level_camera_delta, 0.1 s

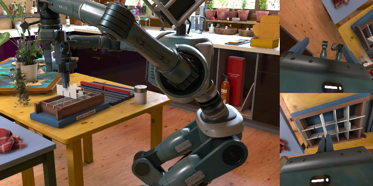R -347 416 1487, 0 100 0, 58 0 81, 2. L -294 234 1104, 0 100 0, 0 0 100, 110. Base. Camera 564, 0 29 96, 100 0 0

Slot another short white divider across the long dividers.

R500508500500500500498 L500500500 B500500500
